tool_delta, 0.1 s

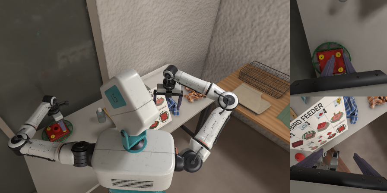R 128 821 766, 0 100 0, 100 0 -6, 128. L -570 1038 784, 0 100 1, 63 1 -77, 35. Base. Camera 1120, 0 69 72, 100 0 0

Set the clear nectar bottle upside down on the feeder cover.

R500500500 L499511474500500500500 B500500500
